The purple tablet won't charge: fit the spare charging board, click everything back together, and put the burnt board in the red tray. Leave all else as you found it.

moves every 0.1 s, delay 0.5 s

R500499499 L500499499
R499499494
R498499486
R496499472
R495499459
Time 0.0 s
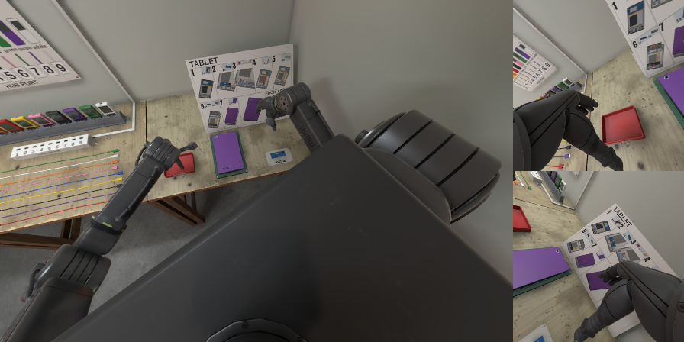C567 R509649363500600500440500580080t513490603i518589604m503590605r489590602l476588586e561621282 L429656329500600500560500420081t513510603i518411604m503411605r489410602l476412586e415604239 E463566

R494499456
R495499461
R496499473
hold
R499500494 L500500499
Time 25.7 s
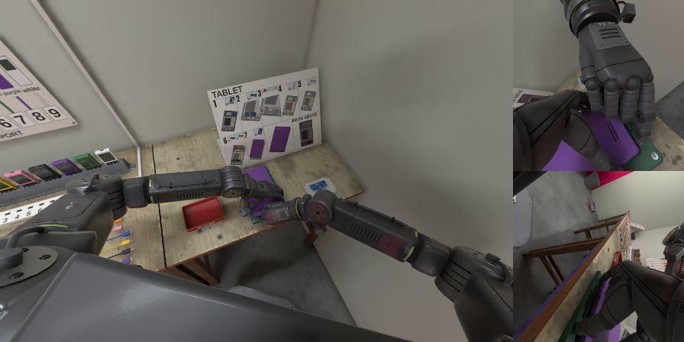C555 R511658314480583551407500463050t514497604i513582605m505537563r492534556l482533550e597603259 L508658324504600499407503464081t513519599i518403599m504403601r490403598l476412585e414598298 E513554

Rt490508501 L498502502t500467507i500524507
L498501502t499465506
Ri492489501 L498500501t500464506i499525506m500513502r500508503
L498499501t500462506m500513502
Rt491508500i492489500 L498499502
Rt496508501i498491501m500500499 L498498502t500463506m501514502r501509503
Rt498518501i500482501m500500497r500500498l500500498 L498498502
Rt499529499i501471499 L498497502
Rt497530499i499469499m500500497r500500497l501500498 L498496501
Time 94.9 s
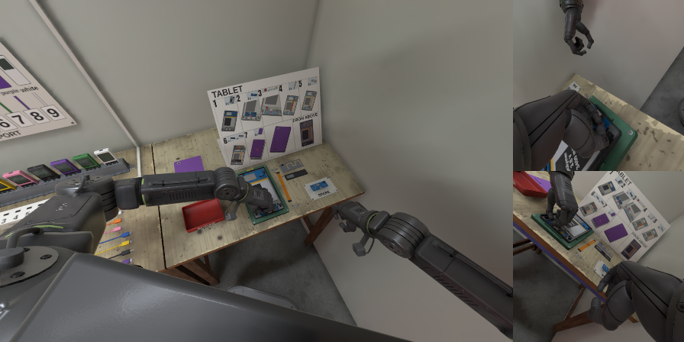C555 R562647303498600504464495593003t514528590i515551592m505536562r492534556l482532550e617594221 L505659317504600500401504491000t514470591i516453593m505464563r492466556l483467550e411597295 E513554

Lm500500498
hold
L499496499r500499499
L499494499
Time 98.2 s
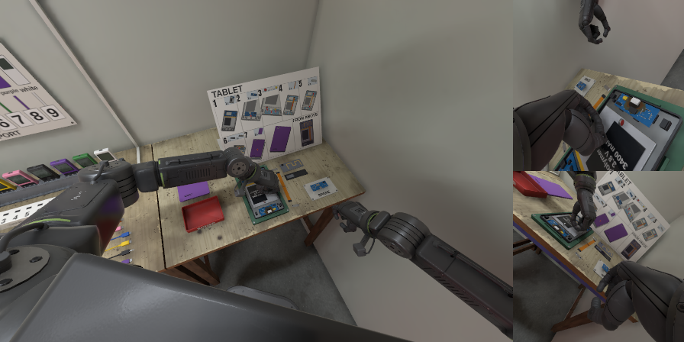C555 R562647303498600504464495593003t514528590i515551592m505536562r492534556l482532550e617594220 L510657333504600500400504494000t514466590i516457591m505464561r492466555l482467549e421595303 E513554

L496499493500487500500m500500501l500500501
L496499493500487500500
L496499493500486500500
L496499492500486500500
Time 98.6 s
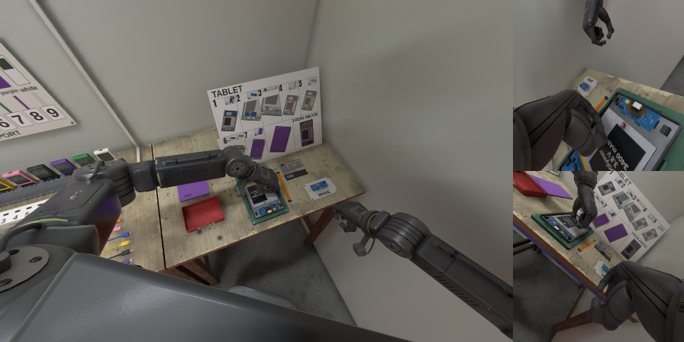C555 R562647303498600504464495593003t514528590i515551592m505536562r492534556l482532550e617594220 L510654332504600501401504487000t515468590i516454591m505464561r492467554l482467549e418594302 E513554

L496499492500487500500
L496500492500487500500
L497500492500487500500
L497499493501487500500
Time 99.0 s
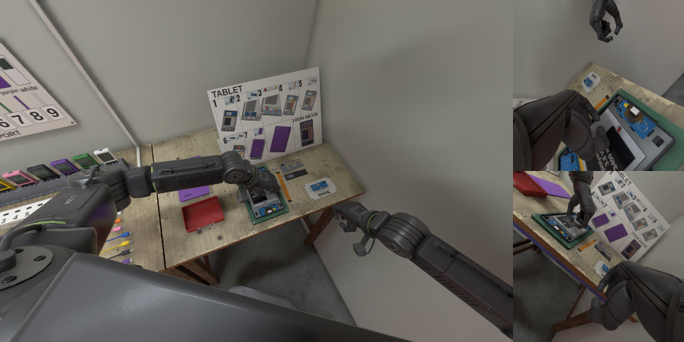C555 R562647303498600504464495593003t514528590i515551592m505536562r492534556l482532550e617594220 L509654330504600501404504473003t514472590i515449591m505464562r492467555l482467550e416596299 E513554

L497499494501488500500
L497499495501491500500
L498499496500494500500
hold
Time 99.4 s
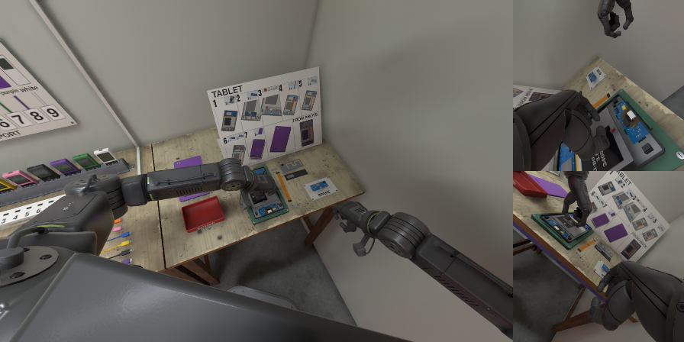C555 R562647303498600504464495593003t514528590i515551592m505536562r492534556l482532550e617594220 L508654328503600501409504458003t514472590i515449591m505464562r492467555l482467550e414599295 E513554

hold
hold
hold
hold
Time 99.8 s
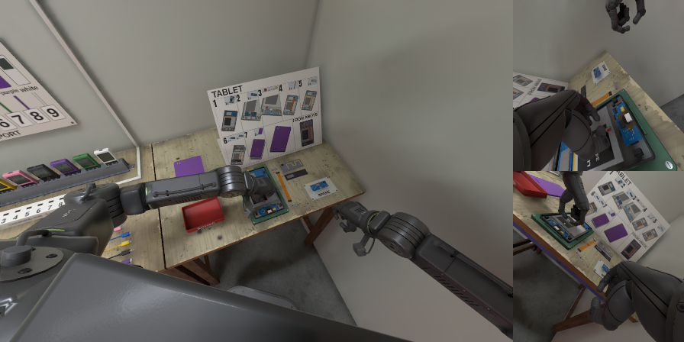C555 R562647303498600504464495593003t514528590i515551592m505536562r492534556l482532550e617594220 L507654326503600502415504447003t514472590i515449591m505464562r492467555l482467550e414602292 E513554

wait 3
L500501499500499500500
L500503499500498500500
L500505499500497500500
L500506499
L500507499
L500507499
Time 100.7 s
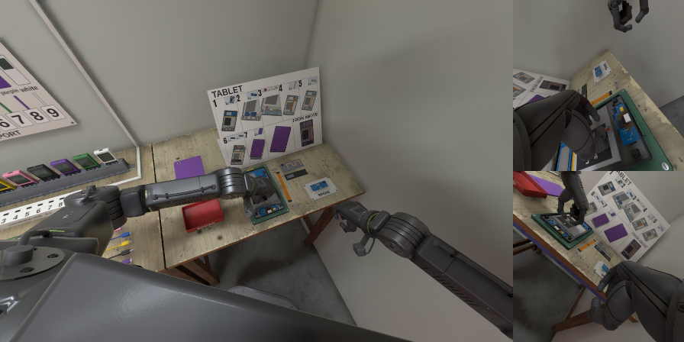C555 R562647303498600504464495593003t514528590i515551592m505536562r492534556l482532550e617594220 L507654326503600502416504445003t514472590i515449591m505464562r492467555l482467550e414602292 E513554

L500506499
hold
L501501500
hold
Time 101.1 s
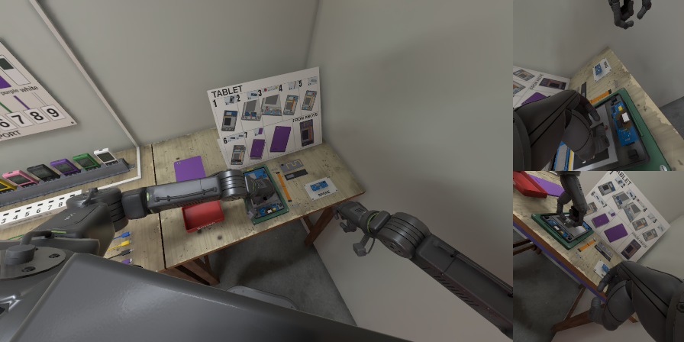C555 R562647303498600504464495593003t514528590i515551592m505536562r492534556l482532550e617594220 L507656326503600502418503443003t514472590i515449591m505464562r492467555l482467550e415604291 E513554

L502499501
L502499501
L502499501
L502499501
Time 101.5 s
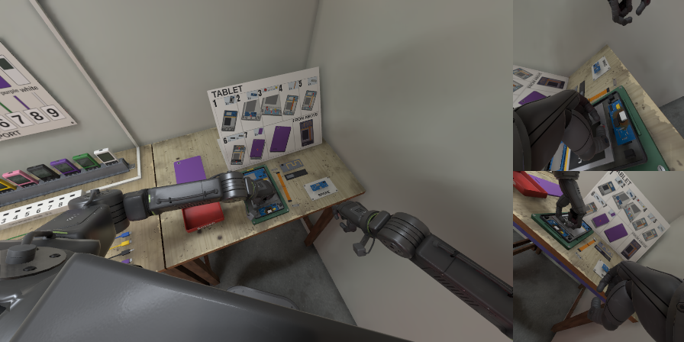C555 R562647303498600504464495593003t514528590i515551592m505536562r492534556l482532550e617594220 L507657326503600502418504443003t514472590i515449591m505464562r492467555l482467550e415604291 E513554

L502499501
L502499501
hold
hold
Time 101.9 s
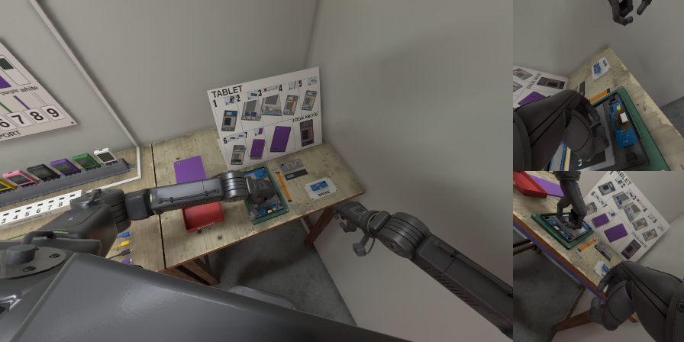C555 R562647303498600504464495593003t514528590i515551592m505536562r492534556l482532550e617594220 L508657326503600502418503443003t514472590i515449591m505464562r492467555l482467550e416604291 E513554

L500496500
L499493499
L499490499
L499489499
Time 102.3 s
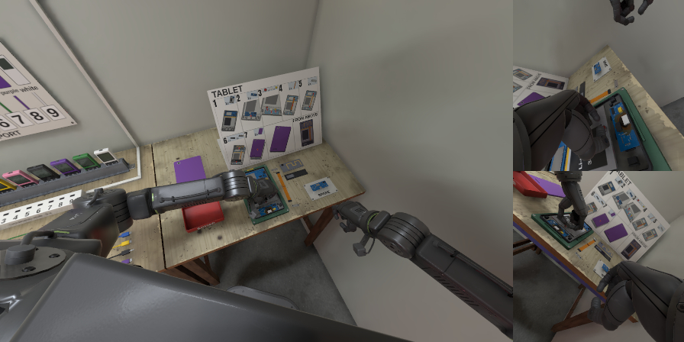C555 R562647303498600504464495593003t514528590i515551592m505536562r492534556l482532550e617594220 L509657327503600502418503443003t514472590i515449591m505464562r492467555l482467550e417604292 E513554

hold
hold
L500498499
hold
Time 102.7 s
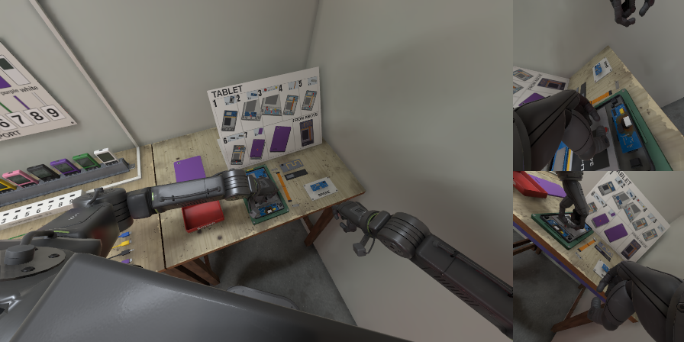C555 R562647303498600504464495593003t514528590i515551592m505536562r492534556l482532550e617594220 L509656327503600502418504443003t514472590i515449591m505464562r492467555l482467550e417604292 E513554

hold
hold
hold
hold
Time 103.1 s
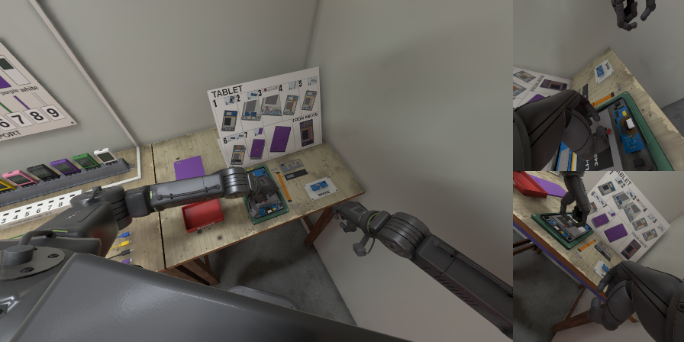C555 R562647303498600504464495593003t514528590i515551592m505536562r492534556l482532550e617594220 L509654327503600502418504443003t514472590i515449591m505464562r492467555l482467550e416603292 E513554

hold
hold
hold
L499499500
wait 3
L499496499
L499495497500501499500t500502500i500498500
L499496494500504499500
L499500489501509499500i500499500
L499504485501513500500
L498506483500515500500
L498505485500513500500
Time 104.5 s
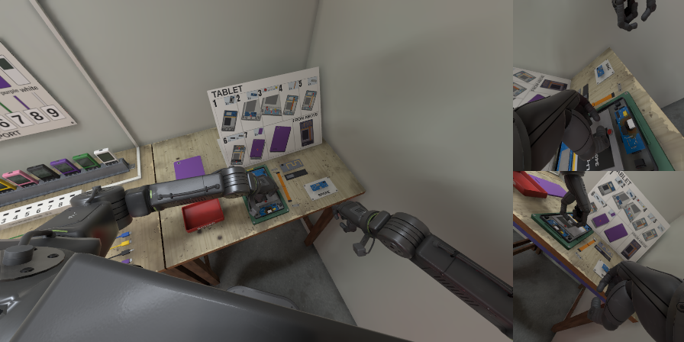C555 R562647303498600504464495593003t514528590i515551592m505536562r492534556l482532550e617594220 L509653327503600502418504443003t514472590i515449591m505464562r492467555l482467550e416603292 E513554

L498504488500510499500
hold
hold
hold
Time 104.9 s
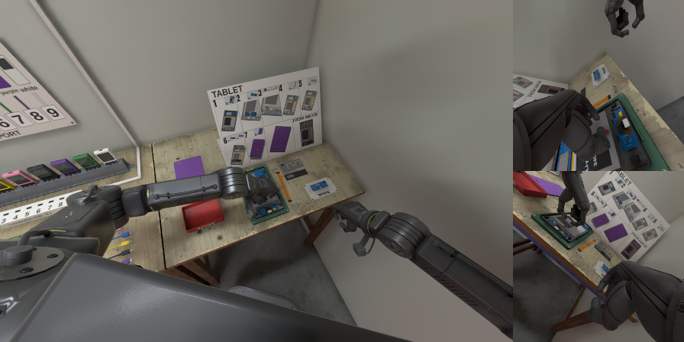C555 R562647303498600504464495593003t514528590i515551592m505536562r492534556l482532550e617594220 L509653324504600502414504450006t514474590i515447591m505464562r492467555l482467550e414602292 E513554

hold
hold
hold
hold
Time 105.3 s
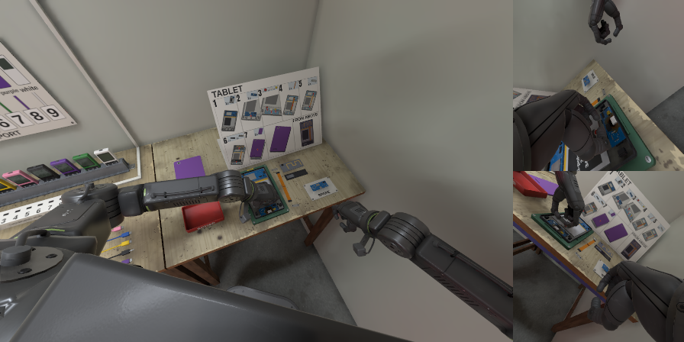C555 R562647303498600504464495593003t514528590i515551592m505536562r492534556l482532550e617594220 L508655320505600502408505462006t514474590i515448591m505464562r492467555l482467550e413601293 E513554

L500500499
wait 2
L500504498500502501500
L500508498
L500511498500502500500
L500511499
L500508499
L500504499
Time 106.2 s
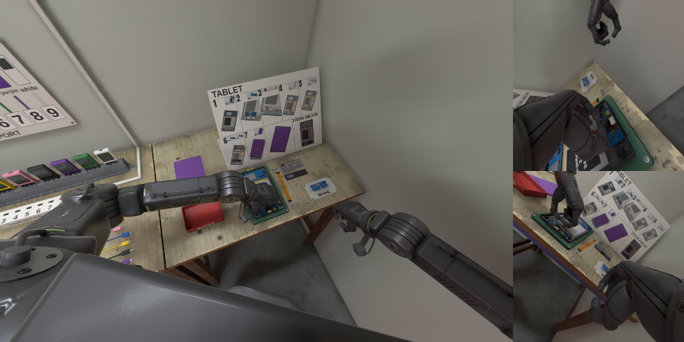C555 R562647303498600504464495593003t514528590i515551592m505536562r492534556l482532550e617594220 L508655320505600502408505462006t514474590i515448591m505464562r492467555l482467550e413601293 E513554

hold
Lt500500501
Lt500495501i500505501
hold
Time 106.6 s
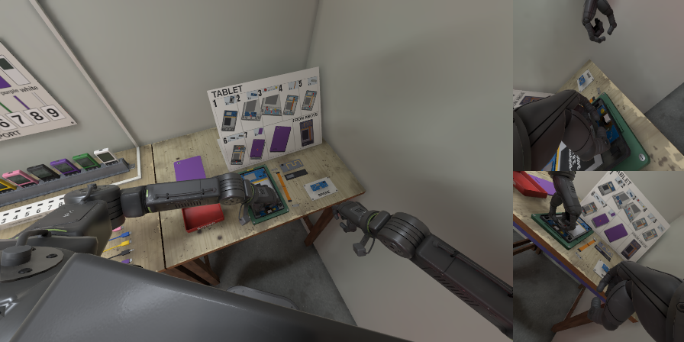C555 R562647303498600504464495593003t514528590i515551592m505536562r492534556l482532550e617594220 L509658319504600502407505464006t514474590i515448591m505464562r492467555l482467550e414602293 E513554

Li500505500
Lt501500500i500501499
Lt501499498i501505497m500500499
Lt501495496i502508495m500500497r500500498l500500498
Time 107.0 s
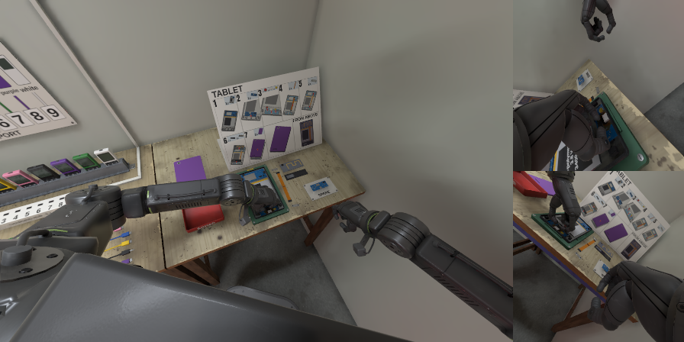C555 R562647303498600504464495593003t514528590i515551592m505536562r492534556l482532550e617594221 L509659319504600502407505464006t514474590i515448591m505464562r492467555l482467550e414602292 E513554

Lt501492496i502510495
Lm500500497r500500497l501500498
Lm500500497l501500498
Lt501491496r500500498
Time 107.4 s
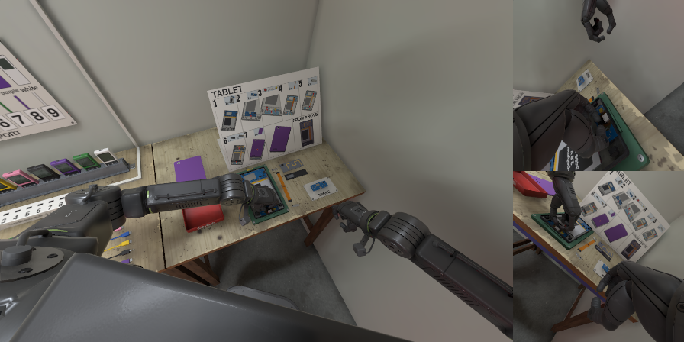C555 R562647303498600504464495593003t514528590i515551592m505536562r492534556l482532550e617594221 L509659320505600502407505464001t514471591i515450592m505464562r492467555l482467550e414602293 E513554

Lm500500497r500500498l500500498
hold
Lm500500497r500500498l500500498
hold
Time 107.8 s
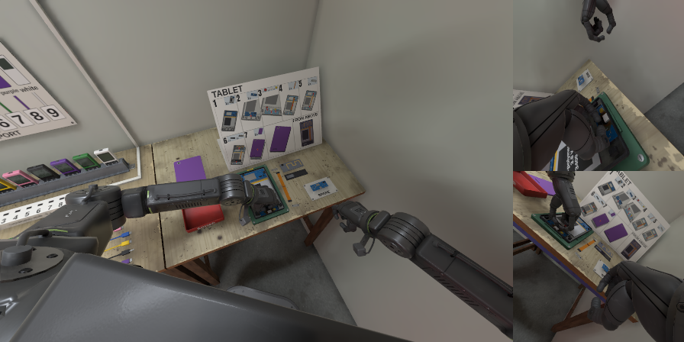C555 R562647303498600504464495593003t514528590i515551592m505536562r492534556l482532550e617594220 L509659319505600502407505464002t515472590i516451592m505464559r492467553l482467548e414602292 E513554

Lm500500498r500499498l500499498
hold
hold
L499499500m500499499r500499499l500499499
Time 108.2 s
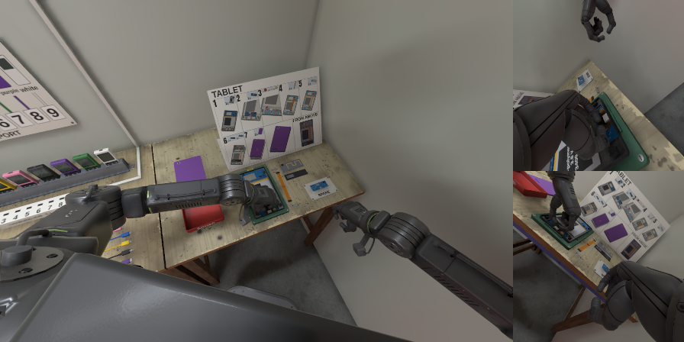C555 R562647303498600504464495593003t514528590i515551592m505536562r492534556l482532550e617594220 L509659319505600502407505464002t515471590i515451592m505464555r492467550l482467546e414602292 E513554

L498497501
L498495501
L499492501
L499488500r499499499
L499486499
L496486498
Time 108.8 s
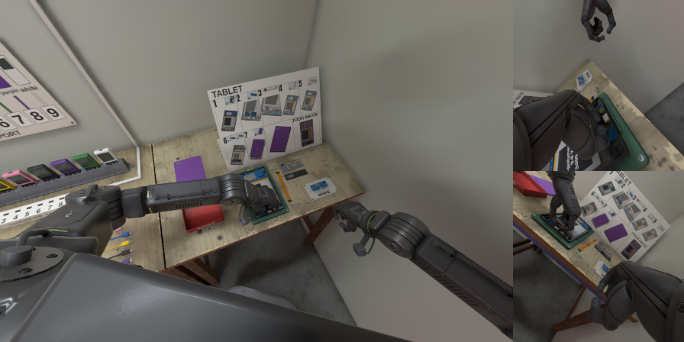C555 R562647303498600504464495593003t514528590i515551592m505536562r492534556l482532550e617594220 L509659320504600502407505464002t515471590i515451592m505463553r492465548l482465543e414602292 E513554

L492487496e492491502
L483491491
L475495486
L466498482500499500500
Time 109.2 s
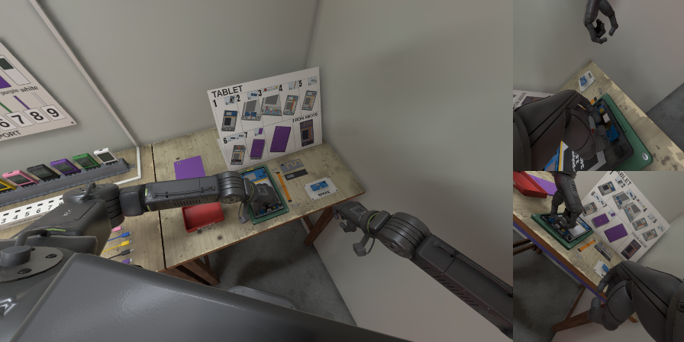C555 R562647303498600504464495593003t514528590i515551592m505536562r492534556l482532550e617594220 L508656320504600502407505464002t515471590i515451592m505463553r492465547l482465543e413601293 E513554

L461499479
L458500477
L458501477499499500500
L459507478499498500500
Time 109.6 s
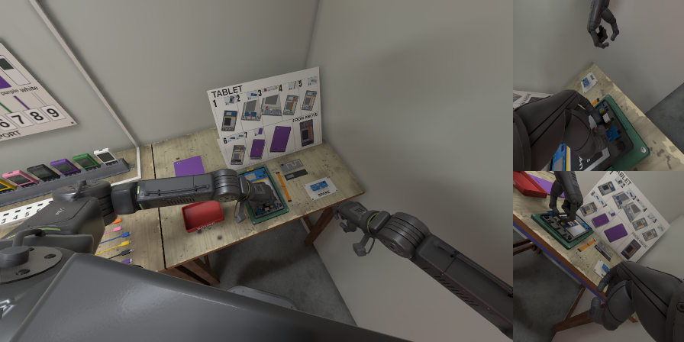C555 R562647303498600504464495593003t514528590i515551592m505536562r492534556l482532550e617594220 L504652318504600502407505464002t515471590i515451592m505463553r491464547l482465543e408598292 E513554

L464514480
L473521485
L484524491
L492522496
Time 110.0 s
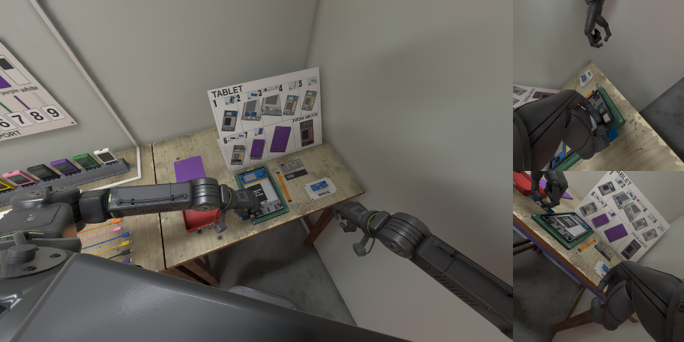C555 R562647303498600504464495593003t514528590i515551592m505536562r492534556l482532550e617594220 L491652311505600502407505463002t515471590i515451592m505463553r491464547l482465543e396592285 E513554

L497517498
hold
L500504499
L500501499
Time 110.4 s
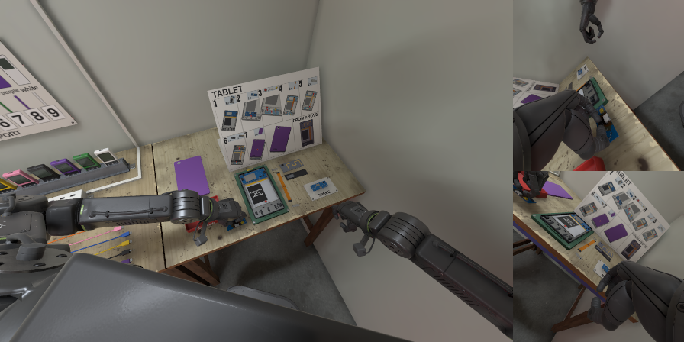C555 R562647303498600504464495593003t514528590i515551592m505536562r492534556l482532550e617594221 L481658306505600502408505461002t515471590i515451592m505463553r491464547l482465543e390589279 E513554

hold
hold
Lt500492496i501508496
Lt500497498i500504498
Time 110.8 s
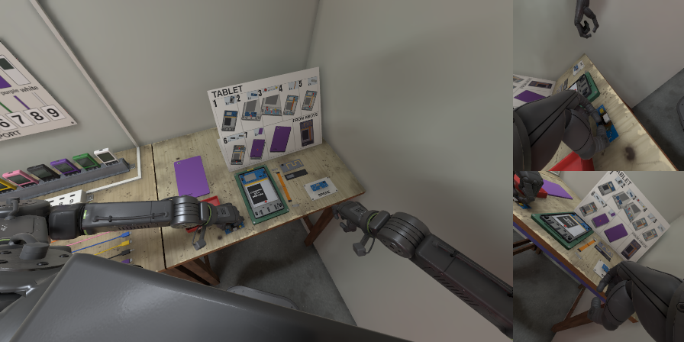C555 R562647303498600504464495593003t514528590i515551592m505536562r492534556l482532550e617594221 L480663306505600501408505461002t515471590i515451592m505463553r491464547l482465543e391590278 E513554

Lt500501500i500499500
hold
Lt500502500i500497500
Lt500503500i500497500
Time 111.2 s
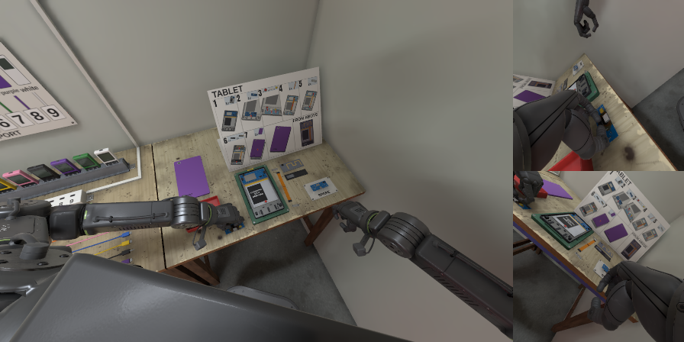C555 R562647303498600504464495593003t514528590i515551592m505536562r492534556l482532550e617594221 L480663306505600501408505461002t515471590i515451592m505463553r491464547l482465543e391590278 E513554

hold
hold
hold
hold
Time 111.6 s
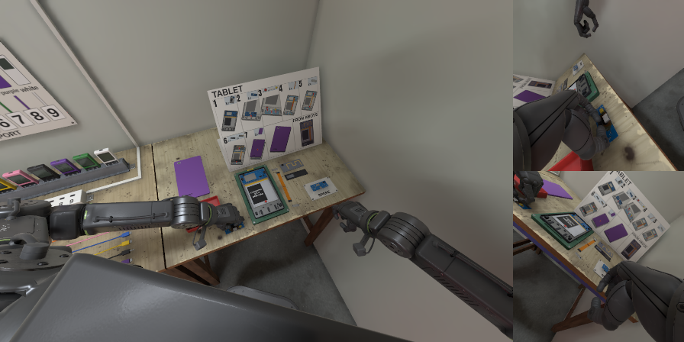C555 R562647303498600504464495593003t514528590i515551592m505536562r492534556l482532550e617594221 L480663306505600501408505461003t515472590i515450592m505463553r491464547l482465543e391590278 E513554

hold
hold
hold
L500494499
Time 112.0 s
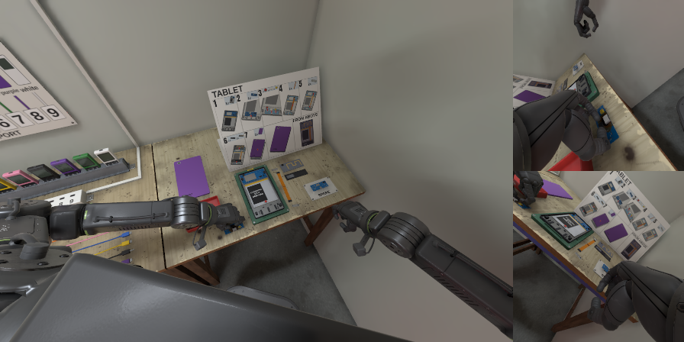C555 R562647303498600504464495593003t514528590i515551592m505536562r492534556l482532550e617594221 L480663306505600501408505461007t515475590i515448592m505463553r491464547l482465543e391590278 E513554

L501487499
L507476503t500499500i500499500m500501503r500501502l500500501
L517469508t500498500i500500499m500501510r500502508l501502507
L532471516m500501506r500501506l501502505
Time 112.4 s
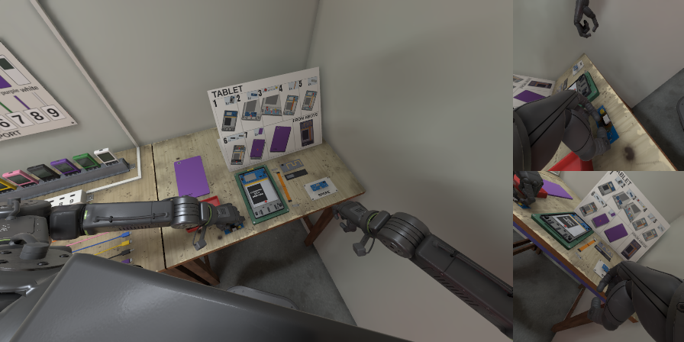C555 R562647303498600504464495593003t514528590i515551592m505536562r492534556l482532550e617594221 L480663306505600501408505461007t515475590i515448592m505463553r491464547l482465543e391590278 E513554

L545479522500501500500m500500505l500501503
L555488526m500499503r500500502l500500501e544523534
L559493528l500500501
L560496529501501500500
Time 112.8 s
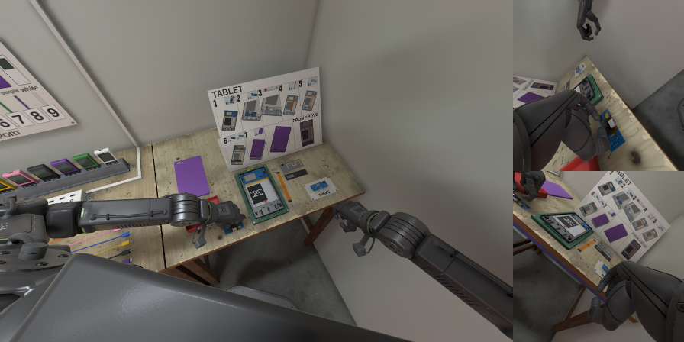C555 R562647303498600504464495593003t514528590i515551592m505536562r492534556l482532550e617594221 L482656307505600502408505461006t515474590i515448592m505464556r491466550l482466545e391589280 E513554

L560498529r500500501l500500501
L560498529
L560499529
L560499529501501500500
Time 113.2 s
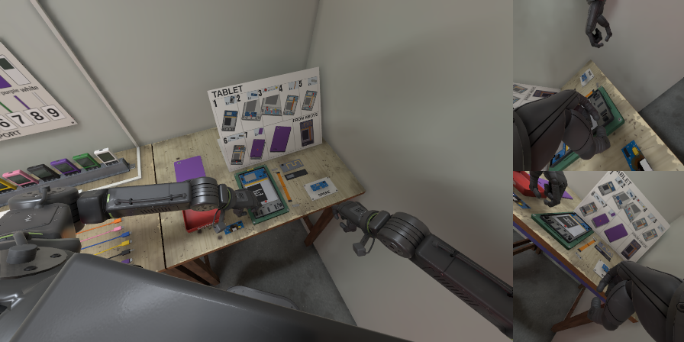C555 R562647303498600504464495593003t514528590i515551592m505536562r492534556l482532550e617594221 L499651315504600501408505462005t515473590i515448591m505463562r491466554l482467549e403595289 E513554

L559499529
L559499529
L559499529
L558501529
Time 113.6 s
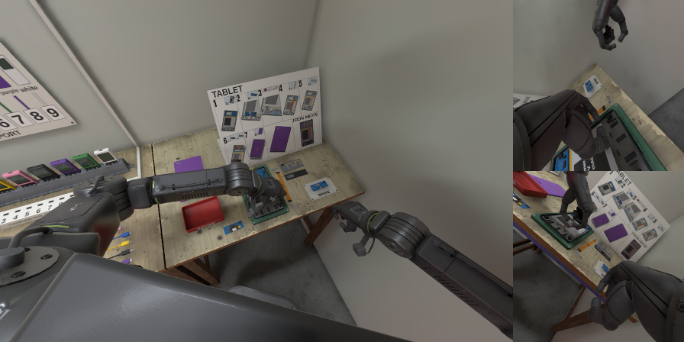C555 R562647303498600504464495593003t514528590i515551592m505536562r492534556l482532550e617594220 L516651324504600501407504463005t515473590i515448591m505463563r491466555l482467549e417600297 E513554

L554504527501501499500
L541510520
L526515513
L512513506
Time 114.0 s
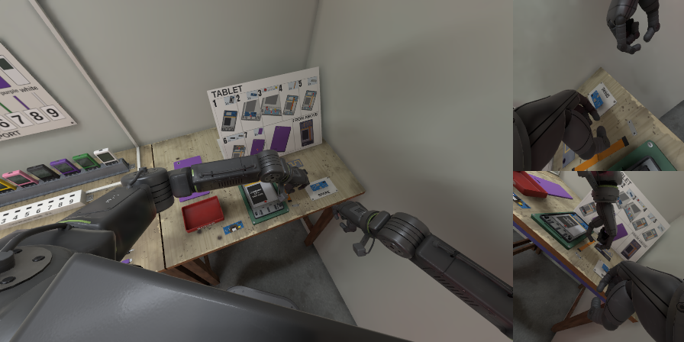C555 R562647303498600504464495593003t514528590i515551592m505536562r492534556l482532550e616594220 L536651333504600501407504464005t515473590i515448591m505463563r491466555l482467550e438601303 E513554

hold
hold
hold
hold
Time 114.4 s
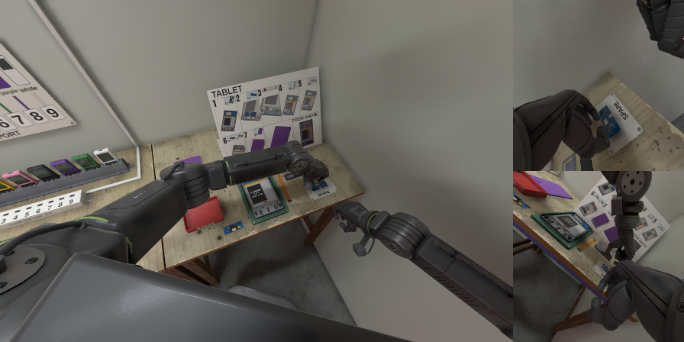C555 R561647303498600504464495593003t514528590i515551592m505536562r492534556l482532550e616594220 L553653342504600501406504465005t515473590i515448591m505463563r491466555l482467550e459599306 E513554

hold
hold
hold
hold
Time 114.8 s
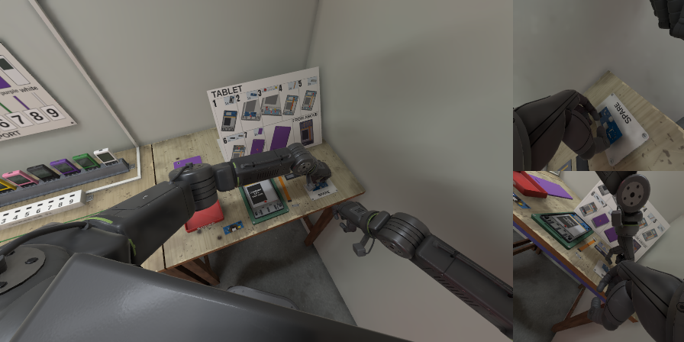C555 R561647303498600504464495593003t514528590i515551592m505536562r492534556l482532550e616594220 L555656343504600502407505465005t515473590i515448591m505463563r491466555l482467550e464599305 E513554

hold
L501502500
L502503501
L502503501
L501502500
L500504500
L499507499
L499508499
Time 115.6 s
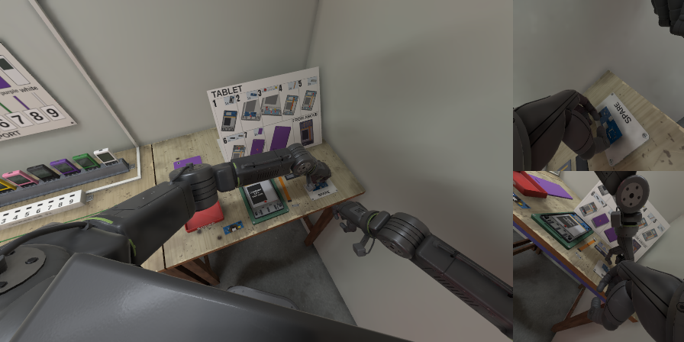C555 R562647303498600504464495593003t514528590i515551592m505536562r492534556l482532550e616594220 L555657343504600502407505465005t515473590i515448591m505463563r491466555l482467550e465599304 E513554

L499508499
hold
hold
hold
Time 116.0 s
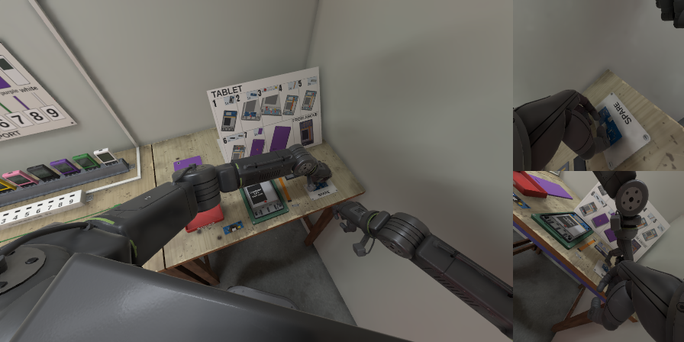C555 R562647303498600504464495593003t514528590i515551592m505536562r492534556l482532550e616594220 L556658343504600502407505465005t515473590i515448591m505463563r491466555l482467550e466599304 E513554

Lt500498501i500502501
Lt500496501i500504501
Li500505500
Lt500497500i501506499
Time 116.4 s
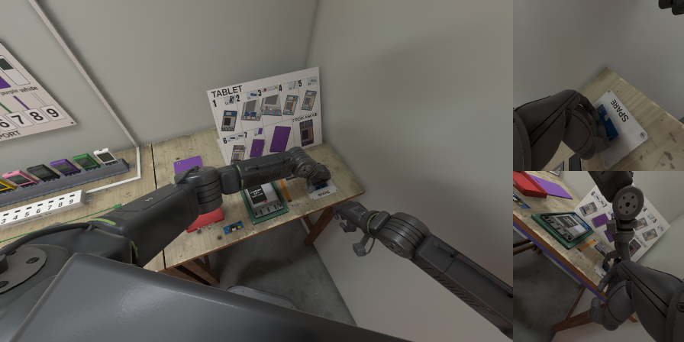C555 R561647303498600504464495593003t514528590i515551592m505536562r492534556l482532550e616594220 L556660343504600502407505465005t515473590i515448591m505463563r491466555l482467550e467599303 E513554

Lt500499499i500503498m500500499
Lt501496497i501506496m500500498r500500498l501500499
Lt501492496i502508495m500500497l501500498
Lt501492496r500500497
Lt501491496i502509495m500500497l501500498
Lr500500498l501500498
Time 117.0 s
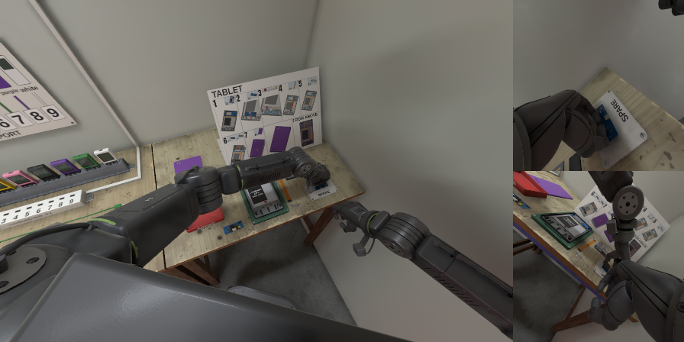C555 R562647303498600504464495593003t514528590i515551592m505536562r492534556l482532550e616594220 L556660344504600502407505465001t515471591i515451593m505463563r491466555l482467550e467599303 E513554

Lm500500497r500500498
Lr500500498l500500498
hold
Lm500500498r500500498l500500498
hold
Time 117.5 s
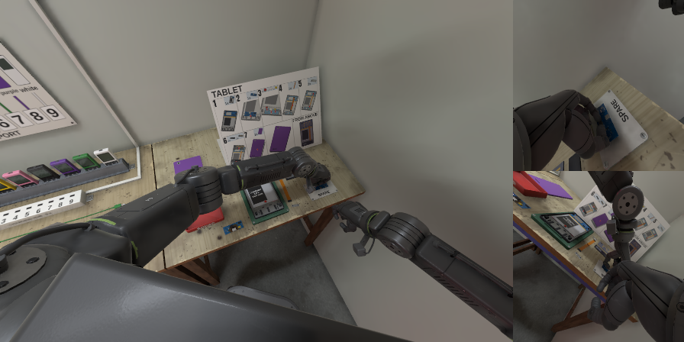C555 R562647303498600504464495593003t514528590i515551592m505536562r492534556l482532550e616594220 L556660343504600502407505465002t515471590i516451592m506463560r491466553l482467548e467599303 E513554

hold
L498494499m500500498r500499498l500499499
L495488497
L483482492
L469480484500499500500e457501507
L456484478
